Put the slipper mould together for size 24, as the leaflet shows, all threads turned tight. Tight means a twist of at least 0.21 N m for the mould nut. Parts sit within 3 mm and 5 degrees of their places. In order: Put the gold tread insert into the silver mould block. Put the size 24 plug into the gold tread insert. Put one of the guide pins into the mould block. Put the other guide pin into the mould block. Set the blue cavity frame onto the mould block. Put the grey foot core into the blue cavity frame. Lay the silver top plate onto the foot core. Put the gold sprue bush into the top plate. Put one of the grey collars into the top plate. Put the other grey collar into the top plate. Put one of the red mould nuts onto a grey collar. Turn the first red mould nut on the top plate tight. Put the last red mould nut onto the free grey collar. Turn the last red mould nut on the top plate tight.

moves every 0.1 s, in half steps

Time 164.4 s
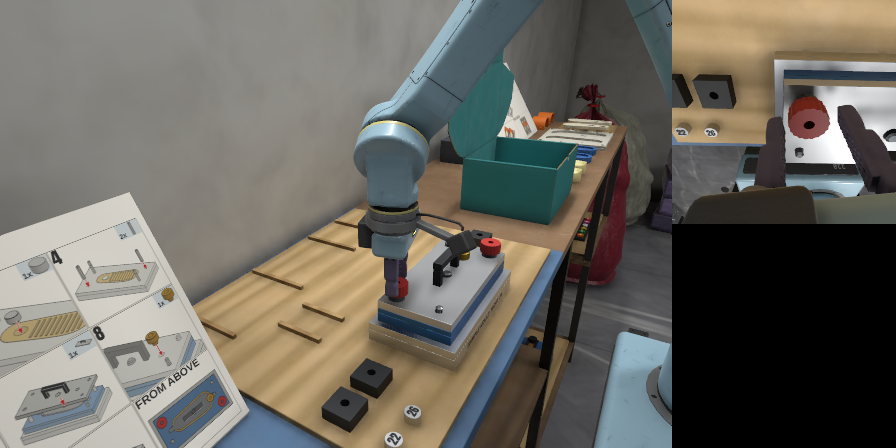C524 R516587383500600500536500593041e571475373

R518500499500386500500
R520500505500386500500
R517500509500386500500
R515500511500386500500
R513500513500390500500e521508541
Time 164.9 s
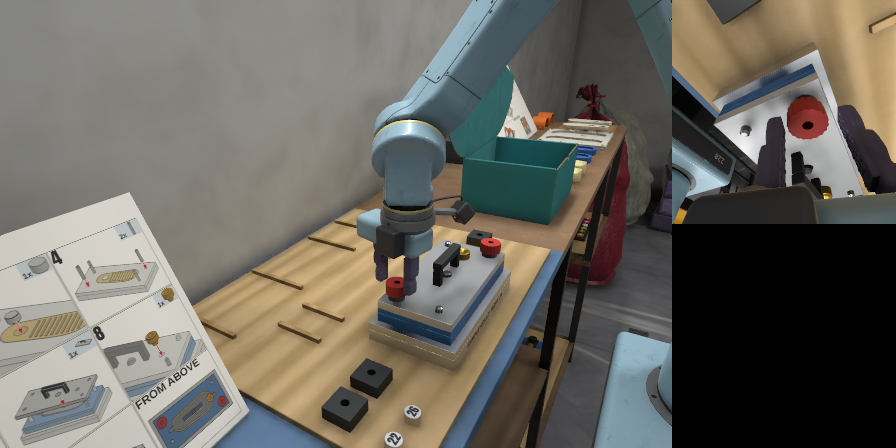C524 R521587384500600500427500569041e576475380

R509500517500390500500e519512545
R505500520498392500500
R501500518498392500500
R497500518500390500500
R493502516500390500500
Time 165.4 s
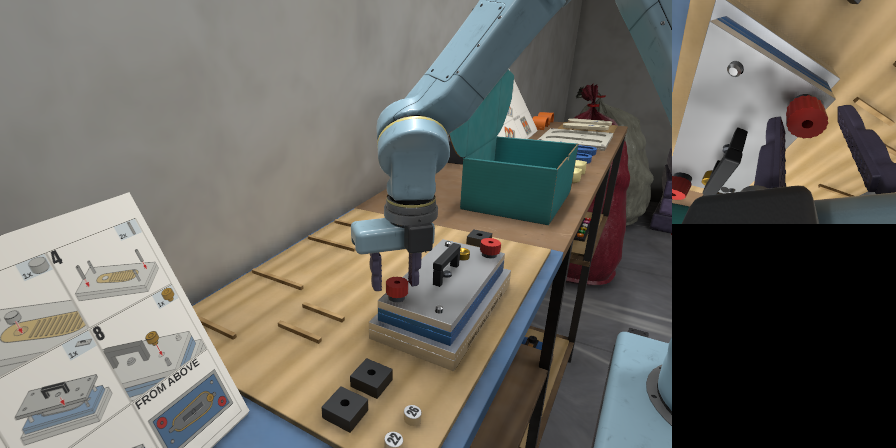C524 R523587388500600500401500483041e581478392

R487502511500392500494
R488500507500418500500
R494500502500464500486
R498500496500520500500
R503500490500572500500
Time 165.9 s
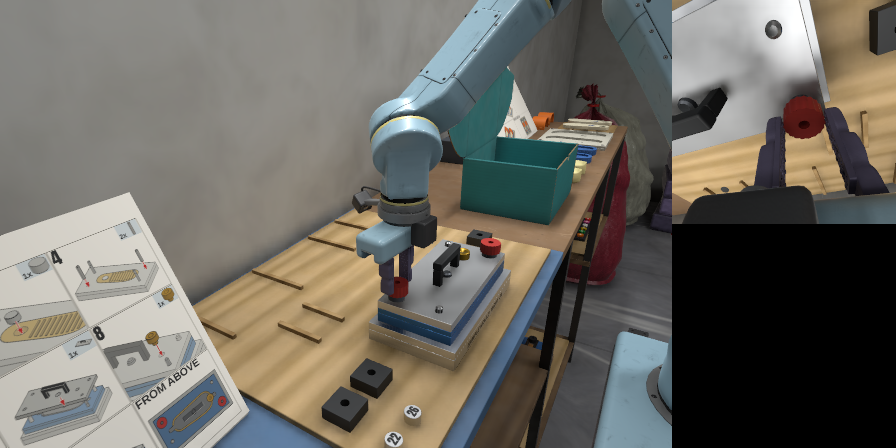C524 R521587390500600500432500427031e581481398

R505500486500602500500
R503500484500612500500
R499500484500614500490
R497500484500614500500
R493500486502612500500
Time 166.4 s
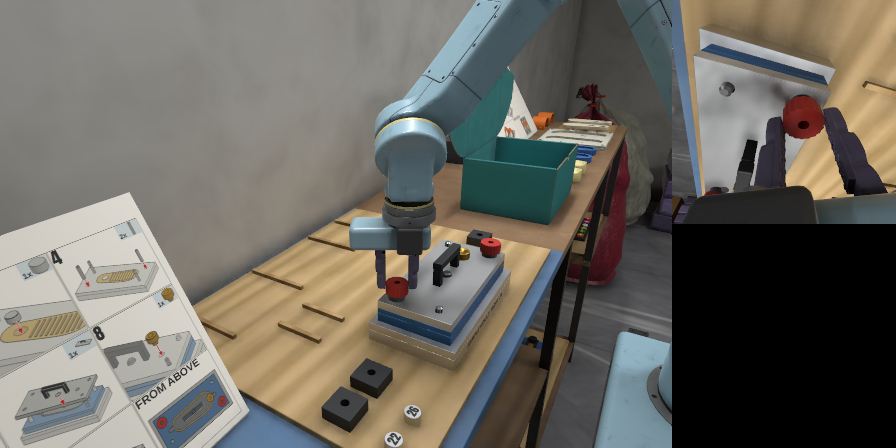C524 R522587386500600500402500521031e578477387

R491500485502612500500
R487500487500614502500
R485500489500616502500
R482500493500616500500
R482500497500618500500
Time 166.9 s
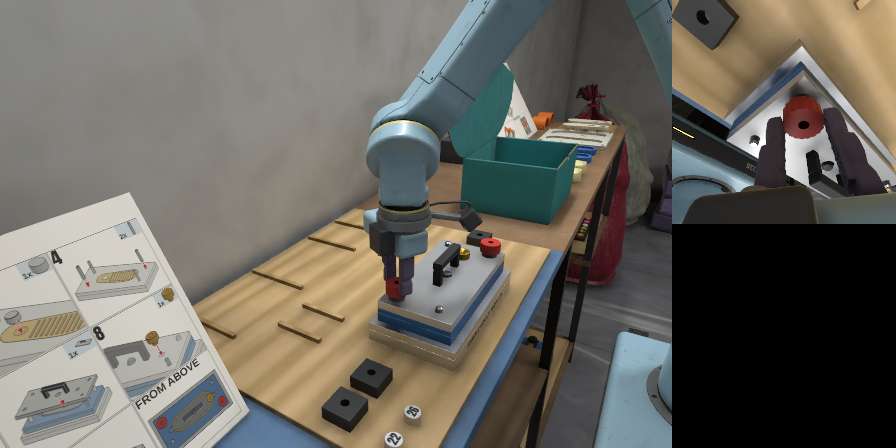C524 R520587383501600500460501591031e574475377

R480500499502618502500
R482500503502618500500
R482498507502620500500
R485498509500618500500e485502481
R487498511502618502500e487502483
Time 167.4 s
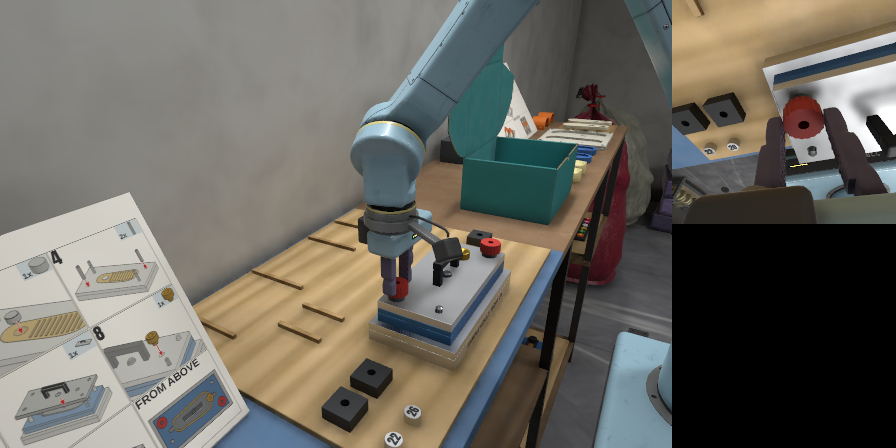C524 R516587384501600499570500572031e569475371

R489498513502620500500
R493498516500618500500
R497498516500616500500
R501498516500616500500
R505498514500616500500
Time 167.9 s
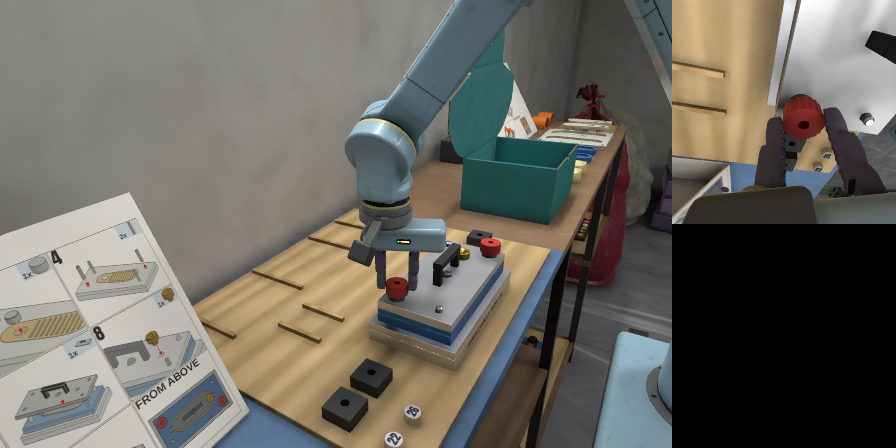C524 R515587388500600500596500471031e565475365

R507498512500616498500
R509498511500616498500
R510498507500600500500
R506498502500556500500
R502498500500518500500
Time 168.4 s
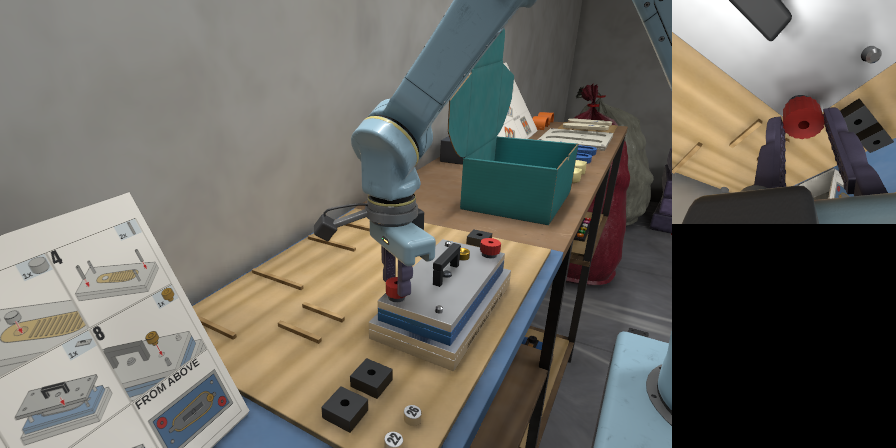C524 R517587391500600500537500407031e563475360

hold
hold
R492498499500454500510
R484498497500408500500
R484500493500392500500
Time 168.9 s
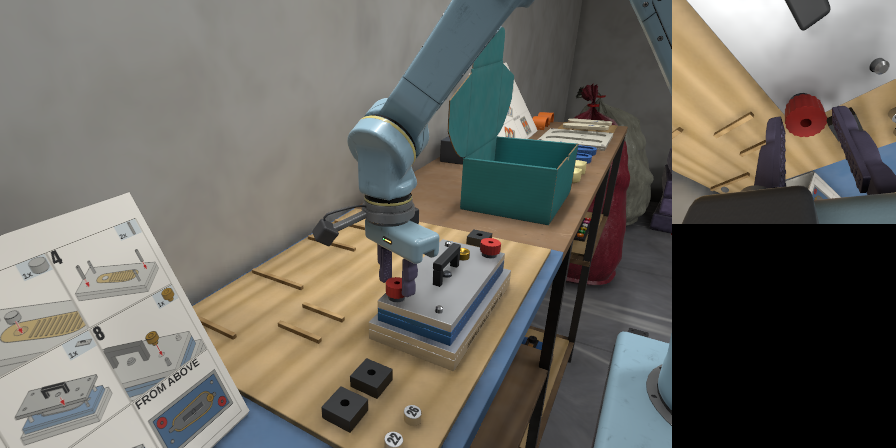C524 R515587390500600500564500423041e563476362

R489500487500390500500
R493500484500390500500
R497500484500390500500
R501500482500390500500
R503500482500390500500
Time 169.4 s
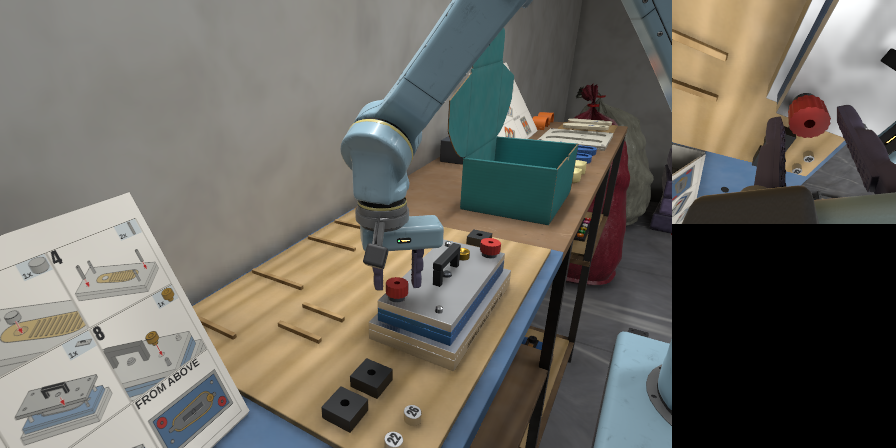C524 R513587386500600500599500515041e566475367

R507500482500390500500e516498525
R511500485500390500500
R515500489500392500500
R515500489500392500500
R516500493500392500500
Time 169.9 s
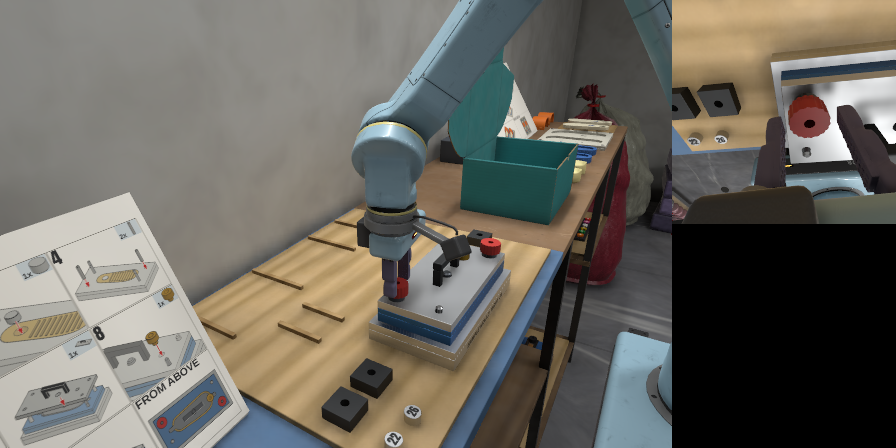C524 R516587383500600500548500588041e570475373

R518500499500390500500
R518500503500392500500
R518500505498390500500
R518500507498390500500
R515502511500390500500
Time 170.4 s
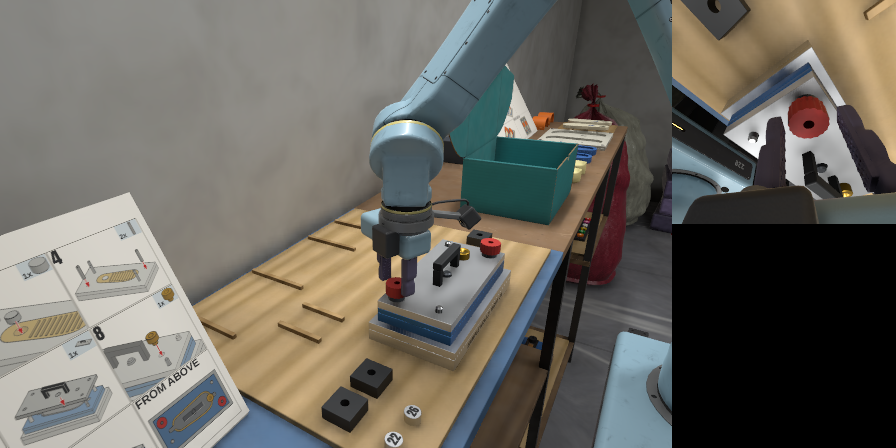C524 R521587383500600500440500580041e576475379

R511500515500392500500
R507500516500392500500e519510543
R505500518500390500500
R501500518500390500500
R497500518498392500500
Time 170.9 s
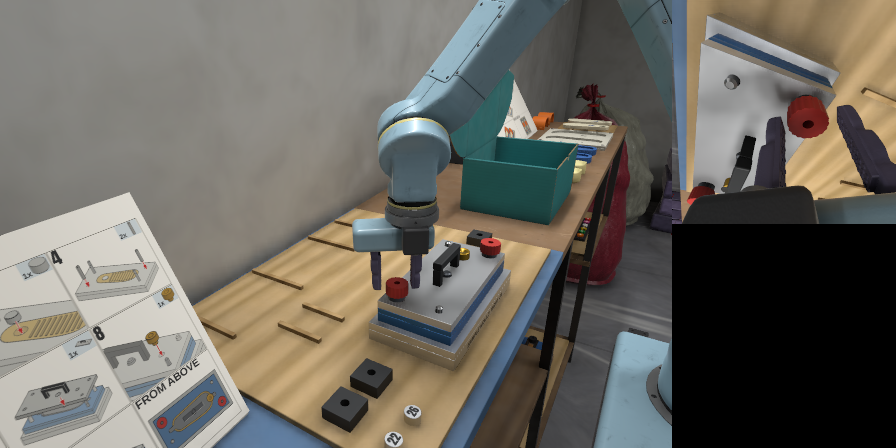C524 R523587387500600500400500490041e580478390

R493500518498392500500
R489500513500390500500
R486500507500398500494
R488500503500436500500
R496500500500486500486
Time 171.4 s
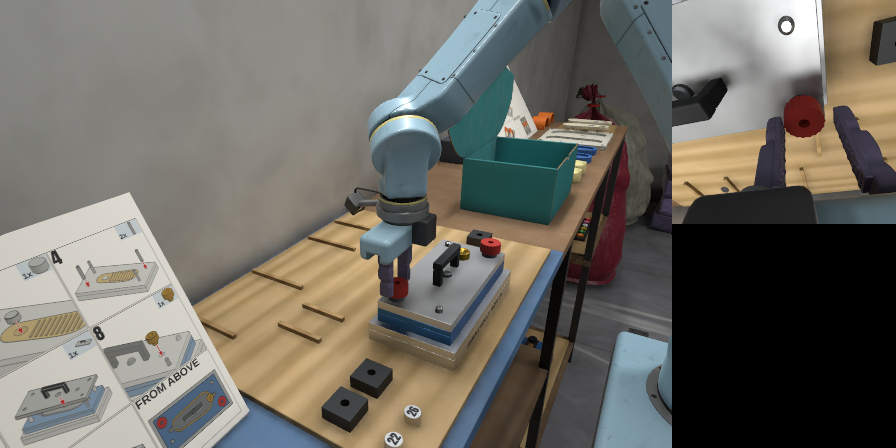C524 R520587390500600500444500417035e582483400

R503500492500542500500
R507502488500586500500
R507500486500606500500
R505500484500610500500
R501500482500612500490
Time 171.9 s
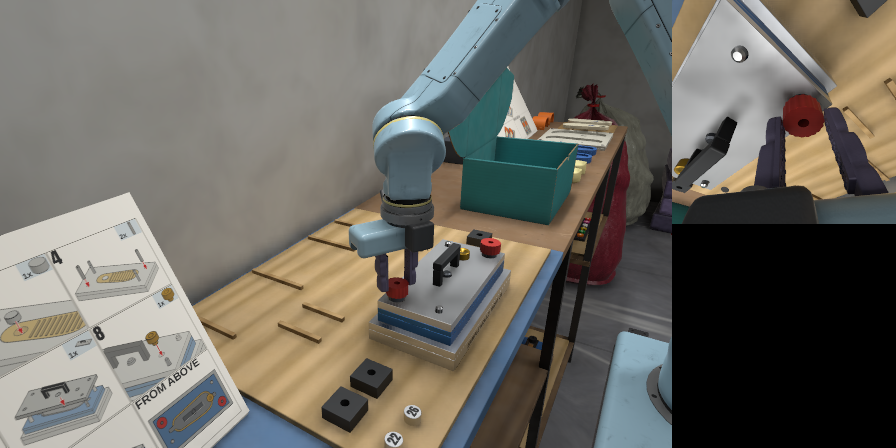C524 R522587388500600500404500473031e580479392

R499500482500610500500
R495500484500610502500
R493500484500610502500
R489500485500610500500
R487500487500610500500
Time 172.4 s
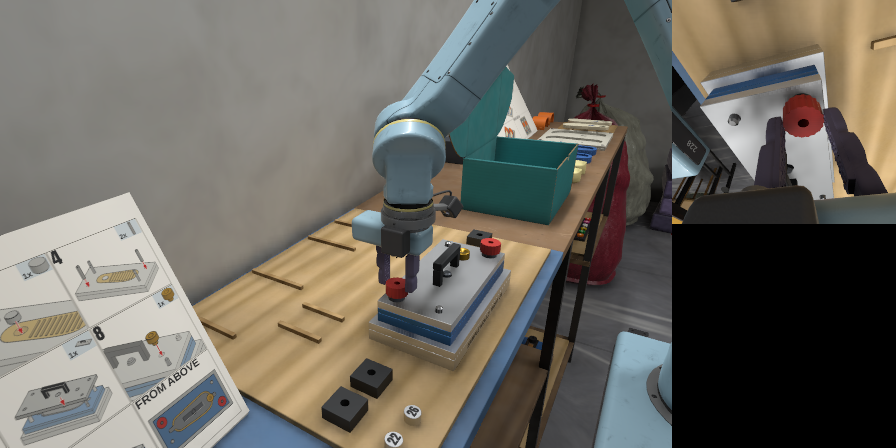C524 R521587385501600500426500568031e576475382

R485500491500610502500
R482500493500610502500e483498477
R482500497500612500500e483500479
R482500499500610500500
R482500503502610500500
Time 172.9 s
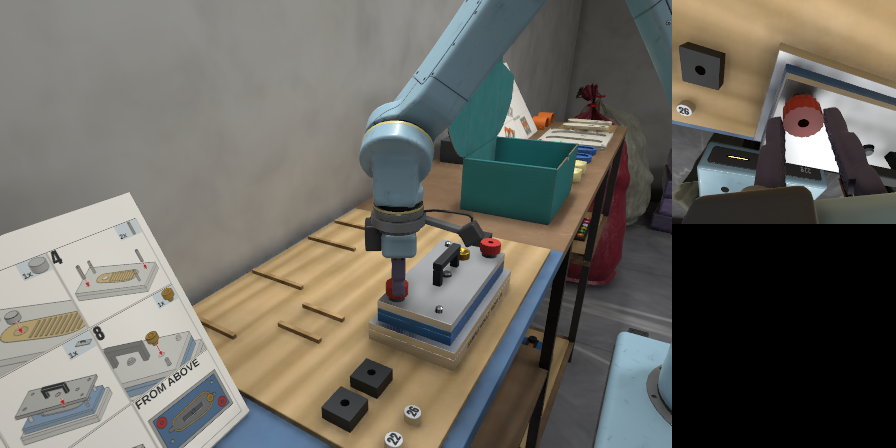C524 R518587383501600499518500598031e572475375

R484500507502612500500
R485500509502612500500
R487500511502604502500
R491500509502584500500
R493500510500564500500
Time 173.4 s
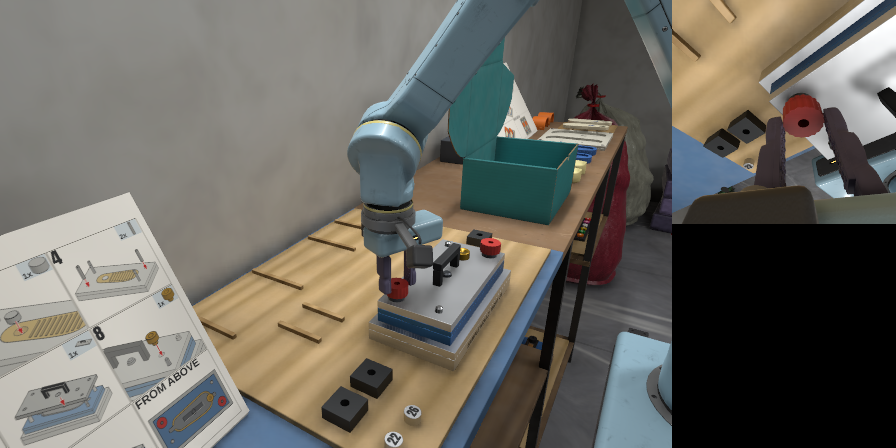C524 R515587385500600500590500544031e567475369

R495498508500552500500
R497498508500548500500
R497498508500548500500
R497498508502548500500
R499498508502548500500
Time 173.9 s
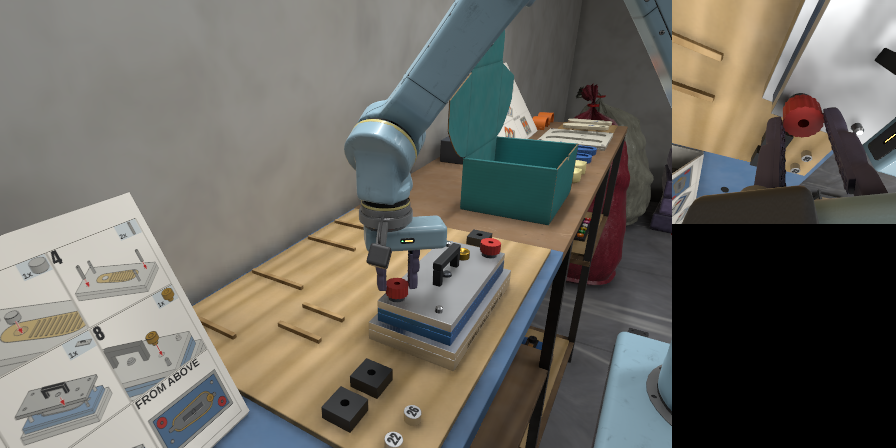C524 R514587387500600500600500504031e566475366

R499498508500546500500
R501498508500546500500
R502498506500544500500
R502498504500530500500
hold
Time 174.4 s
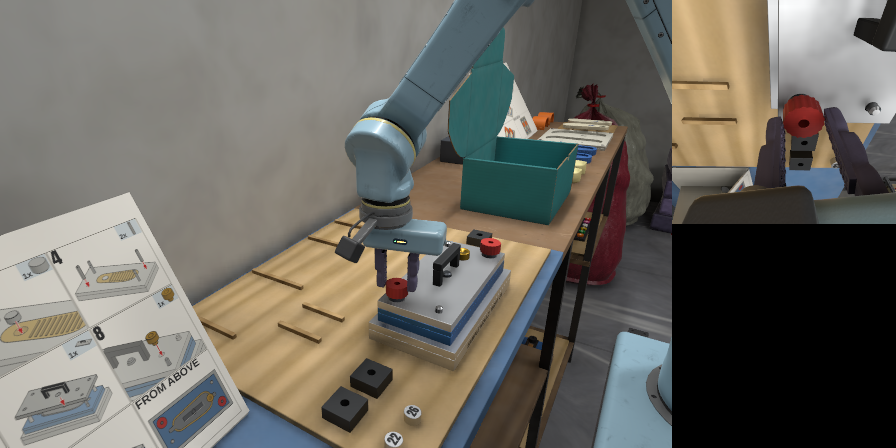C524 R515587388500600500593500463031e565475364

hold
R500500502500514500500
R502500502500528500500
R502500504500534500500
R502500504500532500500
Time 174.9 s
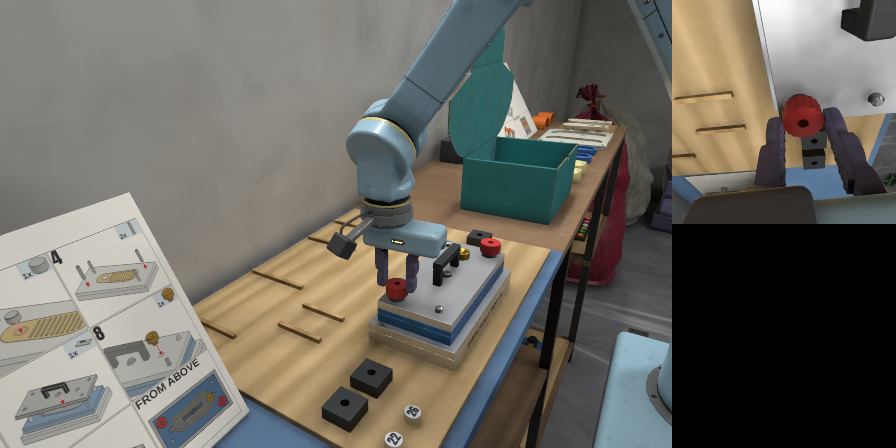C524 R515587389500600500585500448030e565475363

R502500502500522500500
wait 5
R500502500
hold
hold
R500502500500510500500
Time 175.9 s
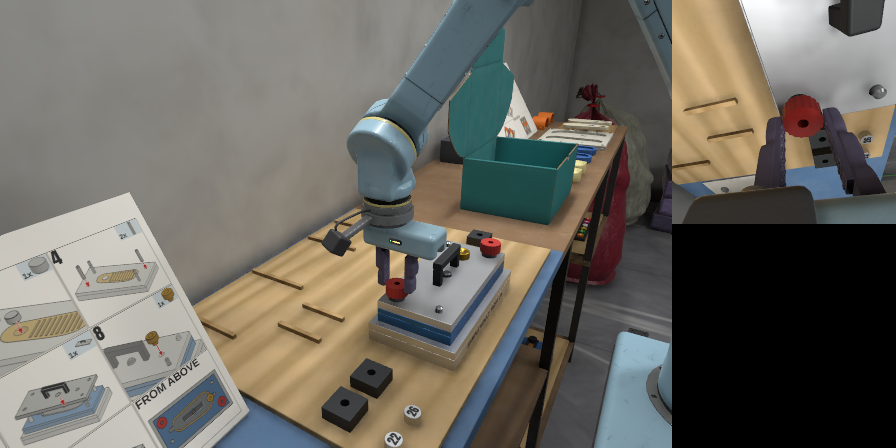C524 R515587389500600500580500440030e564475363

R502502502500520500500
R502502502500526498500
R502502502500524498500
R502502500500516500500
hold
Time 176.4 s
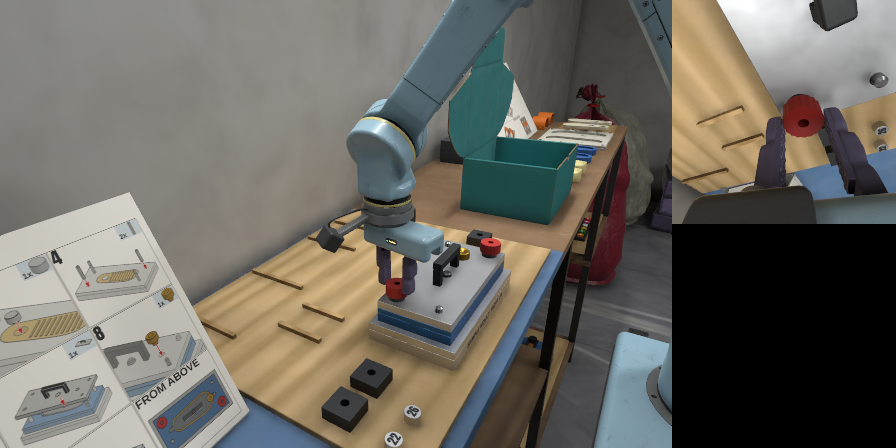C524 R515587390500600500569500428031e564475362

hold
R502502500500512500500
R504502502500520500500
R504502502500524500500
R504500500500524500500
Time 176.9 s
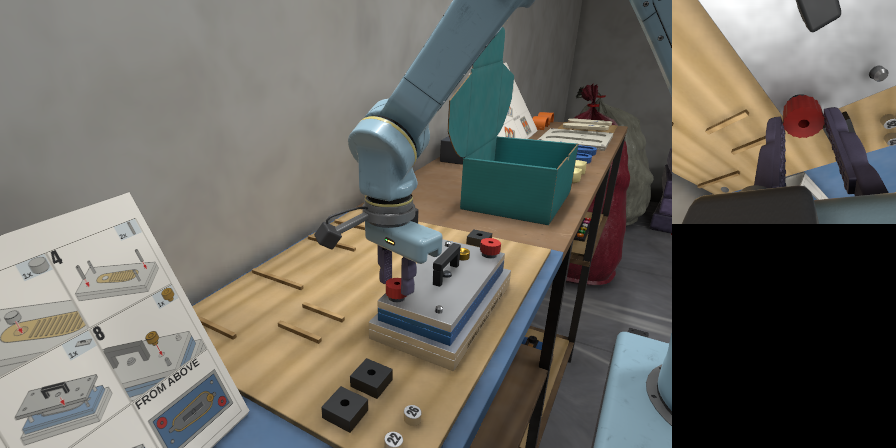C524 R516587390500600500560500420031e563475361

hold
R502500500500506500500
hold
hold
R502500500500514498500
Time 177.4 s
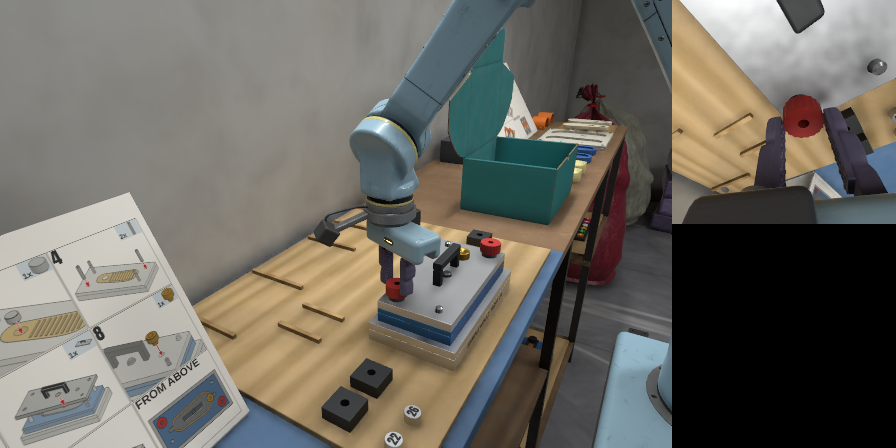C524 R516587390500600500555500416031e563475361

R504500500500530498500
R504500500500536500500
R506500500500532500500e502498500
R504500500500520500500
R502500500498510500500
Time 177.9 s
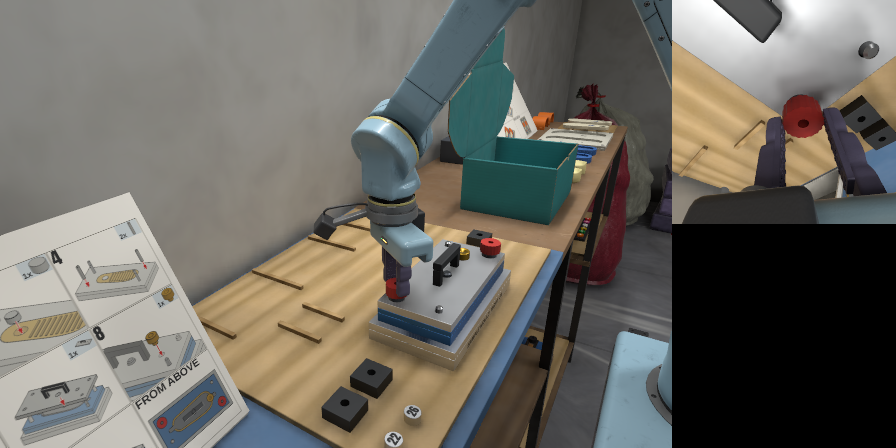C524 R517587391500600500533500405030e563475360

hold
hold
R500500498500502500512
hold
hold
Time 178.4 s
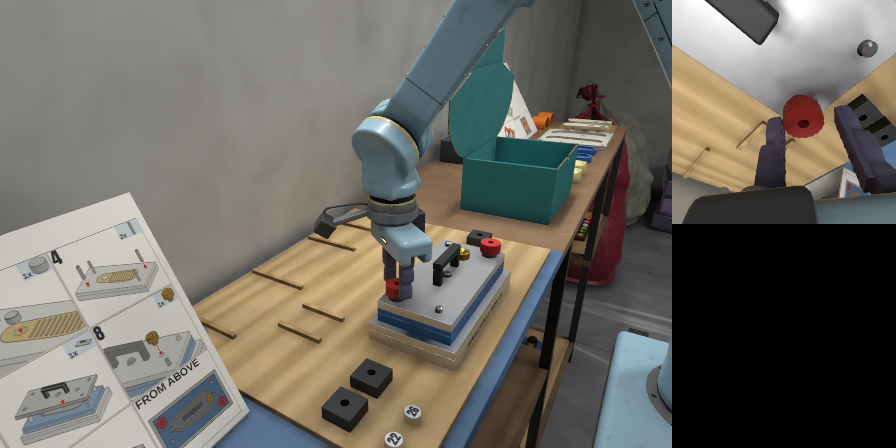C524 R517587391500600500531500405042e563475360

hold
hold
R500498500
R500492504
R500472502
R500452500
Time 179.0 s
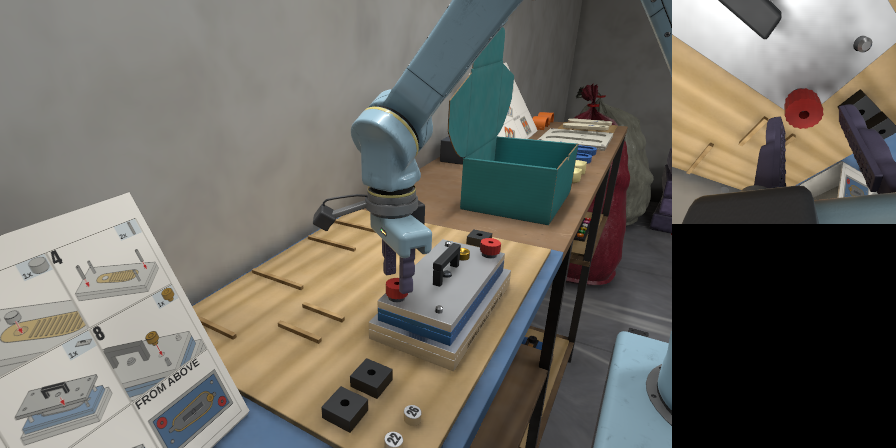C524 R517583391500600500531500405042e565474359

R500428498
R500410500
R500402498
R500410498
R500428498
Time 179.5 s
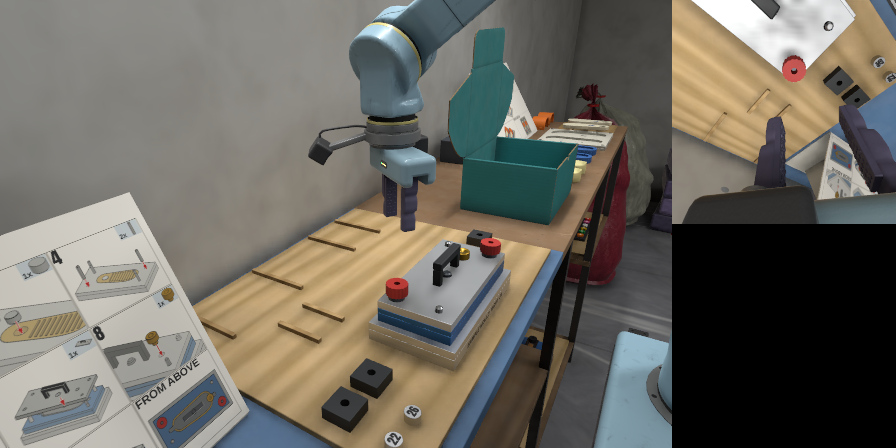C524 R517559391500600500531500405042e578468355

R502450500
R500476500
hold
R500500500
hold
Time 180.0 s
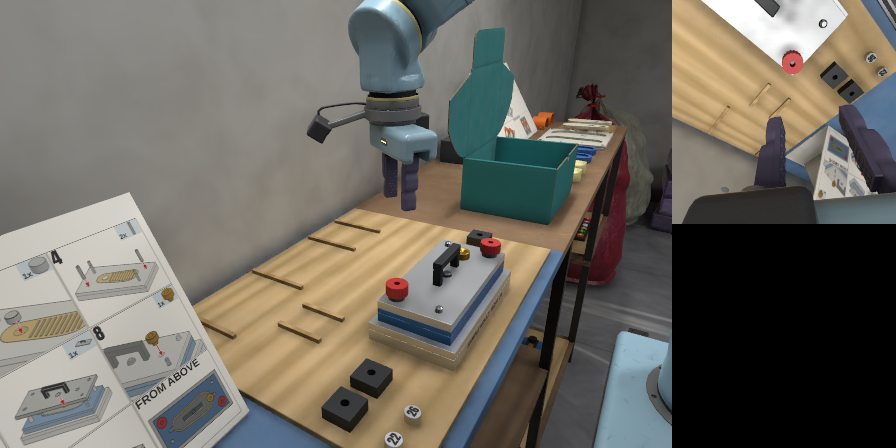C524 R517554390500600500530500405042e581467354

hold
hold
hold
hold
hold
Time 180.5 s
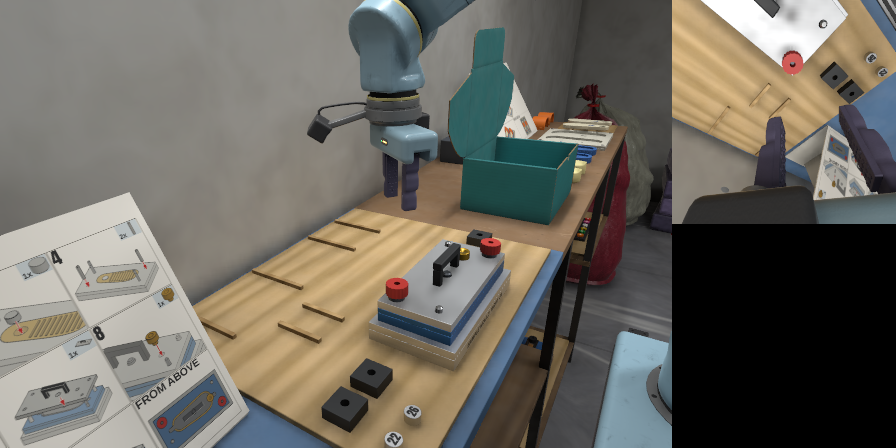C524 R517554390500600500530500405042e582467354

hold
hold
hold
hold
hold
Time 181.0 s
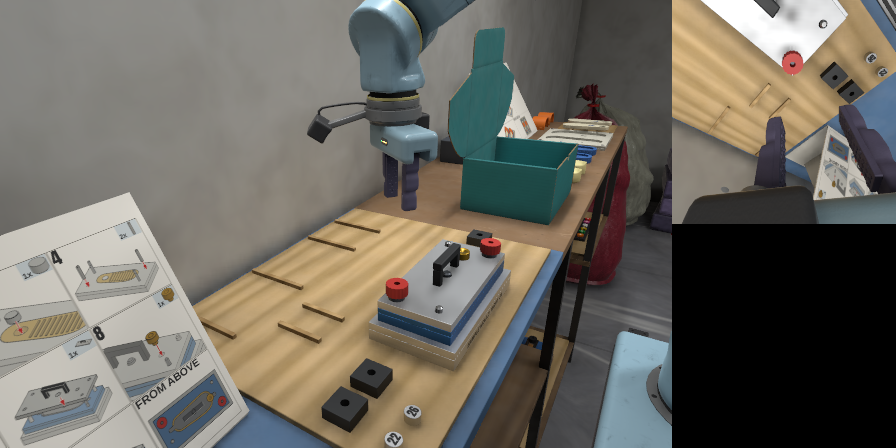C524 R517554390500600500530500405042e582467354

done
